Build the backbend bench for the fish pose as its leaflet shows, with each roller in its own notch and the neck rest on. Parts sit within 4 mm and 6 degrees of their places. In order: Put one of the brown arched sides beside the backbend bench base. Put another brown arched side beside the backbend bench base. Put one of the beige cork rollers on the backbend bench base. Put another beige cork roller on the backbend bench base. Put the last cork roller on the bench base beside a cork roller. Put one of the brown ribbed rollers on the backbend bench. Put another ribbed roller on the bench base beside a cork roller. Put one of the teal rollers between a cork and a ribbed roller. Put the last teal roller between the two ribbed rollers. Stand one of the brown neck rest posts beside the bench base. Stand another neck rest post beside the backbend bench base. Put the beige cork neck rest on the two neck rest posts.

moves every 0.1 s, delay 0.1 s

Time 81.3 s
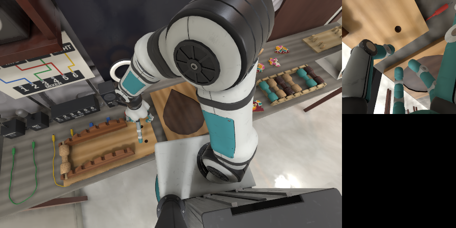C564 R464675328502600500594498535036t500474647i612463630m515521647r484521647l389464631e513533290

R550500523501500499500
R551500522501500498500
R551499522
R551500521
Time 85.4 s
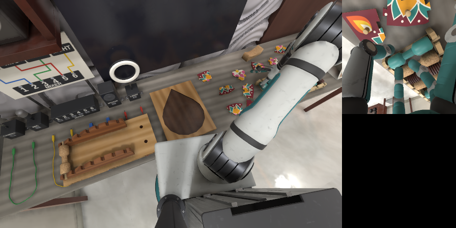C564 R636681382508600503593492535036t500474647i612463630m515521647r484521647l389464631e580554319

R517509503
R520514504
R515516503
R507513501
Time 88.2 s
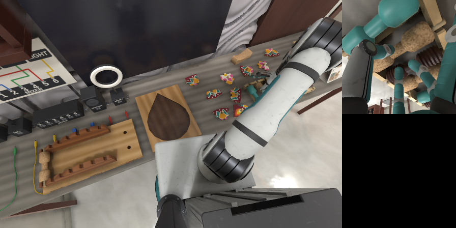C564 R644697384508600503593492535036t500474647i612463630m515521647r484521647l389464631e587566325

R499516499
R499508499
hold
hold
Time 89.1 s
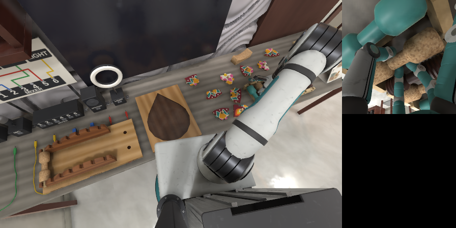C564 R644703384508600502594492534025t500479647i613463628m511517647r488517648l384463626e589570327

Rt500505499m496493500r504493500
Rt500507497m497492499r504493499
Rt500509495m497492499r503492499
Rt500511494m498491499r502492499
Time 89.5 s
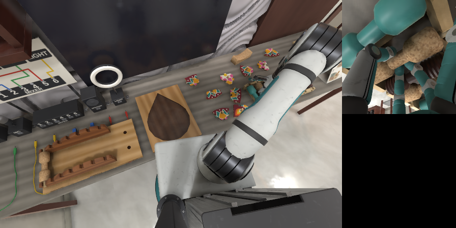C564 R644703384508600502594492534021t500480648i614463628m510515649r490515650l383462625e589570327

Rt500512493m499491499r502490498
Rt500512493m497488496r503488496
hold
hold
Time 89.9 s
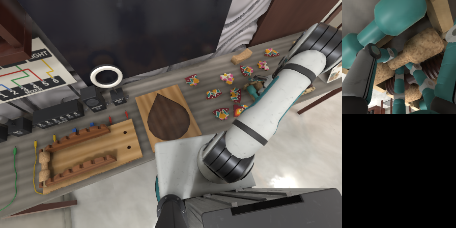C564 R644703384508600502594492534020t500482646i614463628m510515652r490515652l383462625e589570327

R499486499
R498473499
R493467497
R485470495
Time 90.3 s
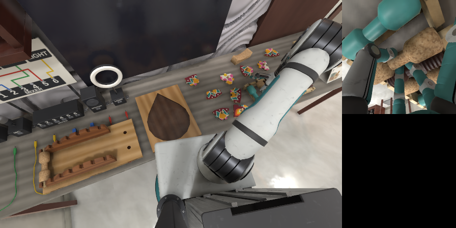C564 R643696383508600503594492534020t500482646i614463628m510515652r490515652l383462625e587567325

R472474493
R460479489
R453483487
R449487486
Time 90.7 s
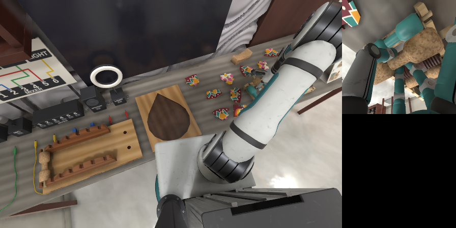C564 R629686380508600503594491534020t500482646i614463628m510515652r490515652l383462625e579555321

R447491486
R447493485
R447494485500500501500
R447494485
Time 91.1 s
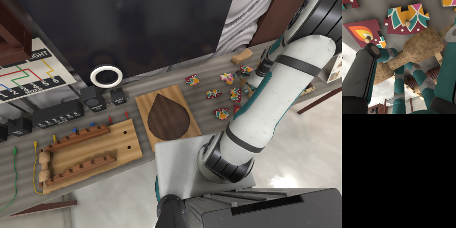C564 R606682374508600503594491534020t500482646i614463628m510515652r490515652l383462625e567545315

R447495485499500502500
R447495486
R447495486
R447495486
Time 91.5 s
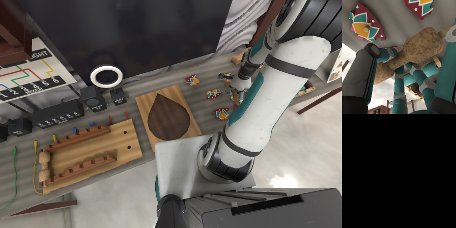C564 R583680368507600502594492534020t500482646i614463628m510515652r490515652l383462625e556538310

R447495486500499502500
R447495486
R447496485
R447496485
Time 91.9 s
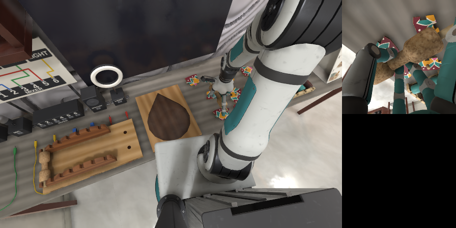C564 R559678362507600502593493535020t500482646i614463628m510515652r490515652l383462625e546533304

R448495486499500502500
R448495486
R448495485
R448495484500500502500
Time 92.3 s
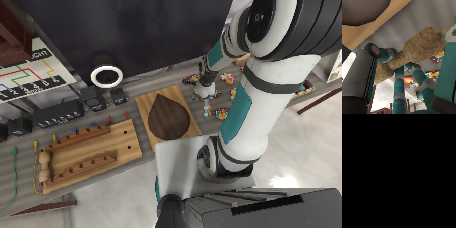C564 R536677356506600501593494535020t500482646i614463628m510515652r490515652l383462625e538531298

R448495483
R448495482499500502500
R449495481
R449495481
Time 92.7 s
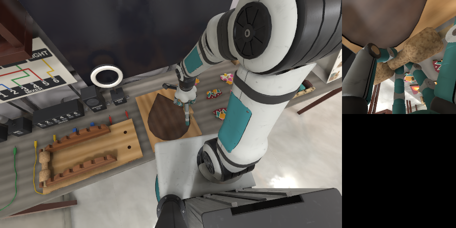C564 R513675348505600501593495535020t500482646i614463628m510515652r490515652l383462625e532530292

R450495479500500502500
R450495478
R450495477499500502500
R451496477
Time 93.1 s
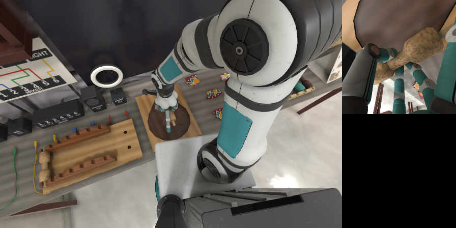C564 R491673339504600502593495535020t500482646i614463628m510515652r490515652l383462625e526529289

R451495477499500502500
R451495476
R451495475499500502500
R451495475
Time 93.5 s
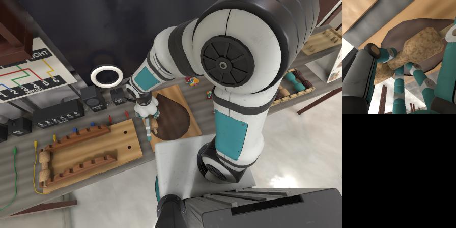C564 R469671329503600501593497535020t500482646i614463628m510515652r490515652l383462625e520530287

R451495475499500502500
R451495475
R451495475499500502500
R451496474
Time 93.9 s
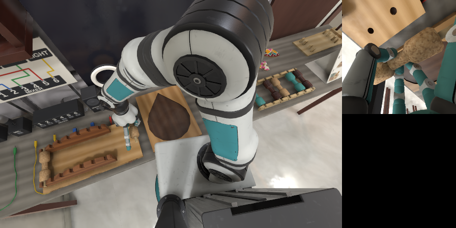C564 R448670318502600501594498535020t500482646i614463628m510515652r490515652l383462625e511532286

R451497474
R452499476
R458501478
R464504481
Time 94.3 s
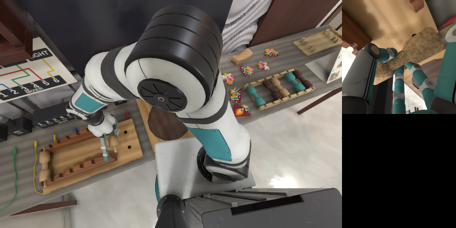C564 R427669307501600500593499535020t500482646i614463628m510515652r490515652l383462625e500537284

R472507485
R480510489
R490514494
R497516498
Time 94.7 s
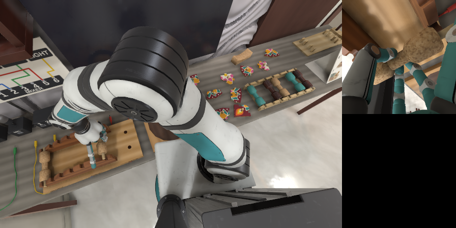C564 R415673301501600500594499535020t500482646i614463628m510515652r490515652l383462625e490542283

R500510499
R500503500500500501500
R501499500
hold
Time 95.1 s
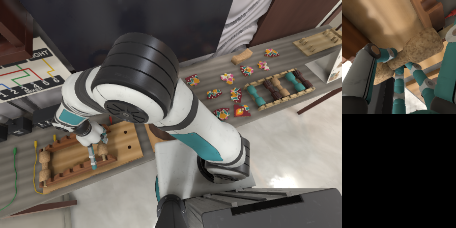C564 R415677301501600500594499535020t500482646i614463628m510515652r490515652l383462625e487545283

hold
hold
hold
R502499500
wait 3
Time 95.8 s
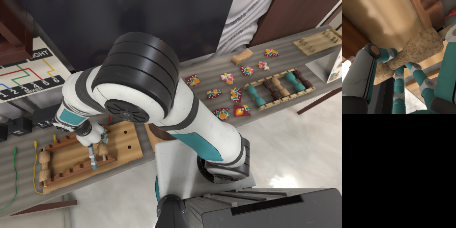C564 R415677301500600500594500535020t500482646i614463628m510515652r490515652l383462625e487544283

R502499500
R503500500499501501500
R503502500
R503503500
R501504500
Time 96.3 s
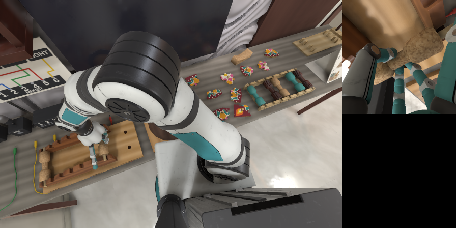C564 R416678301500600499594501535020t500482646i614463628m510515652r490515652l383462625e487544284

R501504500
R501503500
R501503500
R501504500
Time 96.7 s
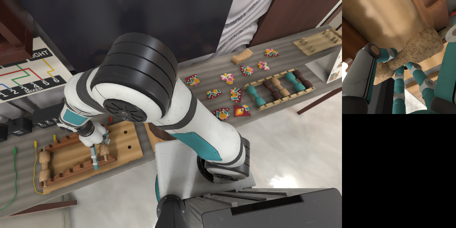C564 R416681301500600499594501535020t500482646i614463628m510515652r490515652l383462625e486545284

R501504500
R501503500
R501503500
R501502500
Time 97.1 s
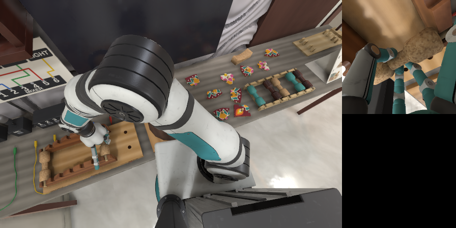C564 R416682301500600499594501535020t500482646i614463628m510515652r490515652l383462625e485546284

hold
hold
Rt500500501i503499496m498491497r502491497
Rt500500501i501500499m499497499r501497499
Rt500501500i501500500m500501500r500501500
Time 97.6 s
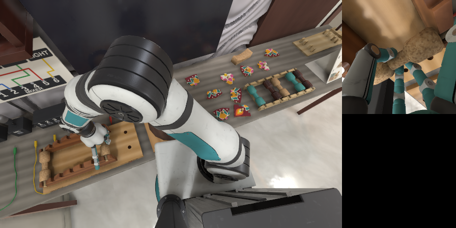C564 R416683301500600499594501535021t500481647i614463628m510515652r490515652l383462625e485546284

Rt500502498m501502500r499502500
R501498499t500501498
Rt500500499m501501500r499501500
R501496500t500497499m502502499r498502499
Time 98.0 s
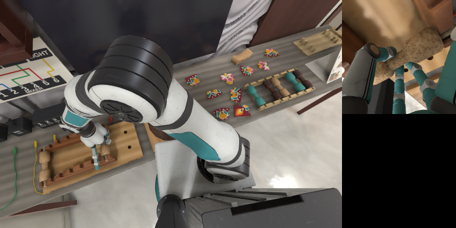C564 R416683301500600499594501535024t500479647i614463628m511516652r490517652l383462625e485546284

R501493500t500493499i500500501m504504497r496504497l501500501
R501486500t500490500i499500501m505505496r495505496l503501503
R502480500i498500502m505505497r495505497
R508479503m502503498r497503498l503501503
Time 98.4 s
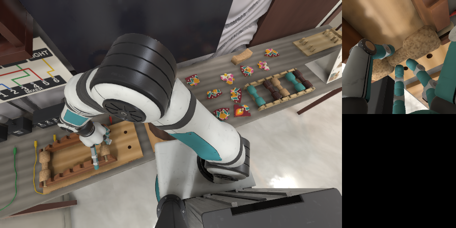C564 R416680301500600499594501535033t500472646i615463627m513519649r487519649l384462626e487545284

R516481508t500500501m501501499r499501499
R528486514t500502500
R538491519t500503500m500499500r501499500
R545495523t500503500
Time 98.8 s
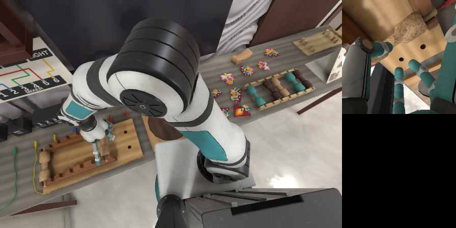C564 R423672304499600499594501535040t500469647i612463630m516522647r484522647l387463629e495539284

R548497525t500503500
R549499525501500499500t500503500
R549501525
R549502525
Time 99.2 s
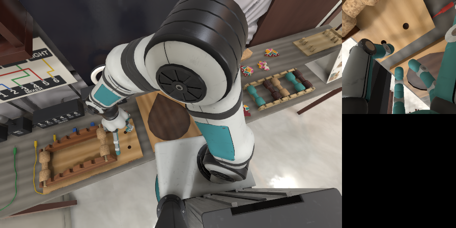C564 R443671315499600499594501535036t500473647i612463630m516521647r485521647l387463629e507534286

R549502525500500499500
R549502525501500498500
R549503525
R549503525
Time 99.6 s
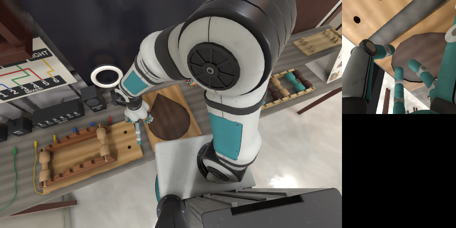C564 R464672326500600499594500535035t500474647i612463630m516521647r485521647l387463629e517531287

R549502525
R549502525
R550503524501500498500
R550502523
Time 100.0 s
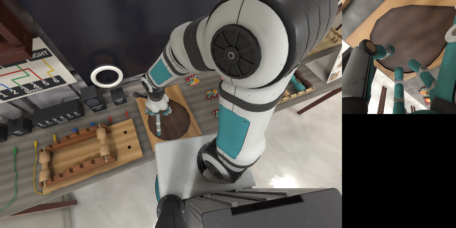C564 R488674338501600500594500535035t500474647i612463630m516521647r485521647l387463629e525530290

R550502522
R551502521
R552502521501500498500
R552503520
